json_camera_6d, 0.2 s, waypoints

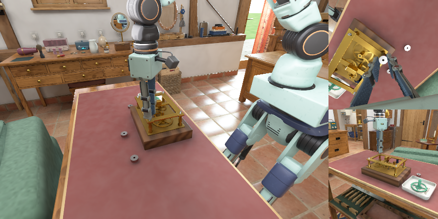R -47 3 548, 0 86 52, -30 49 -82, 22. Base. Camera 428, -1 -86 -52
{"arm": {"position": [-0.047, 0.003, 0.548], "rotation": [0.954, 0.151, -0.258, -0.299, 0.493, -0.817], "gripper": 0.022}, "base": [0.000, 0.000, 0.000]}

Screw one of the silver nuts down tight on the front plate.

{"arm": {"position": [-0.048, 0.007, 0.550], "rotation": [0.954, 0.151, -0.258, -0.299, 0.493, -0.817], "gripper": 0.015}, "base": [0.000, 0.000, 0.000]}
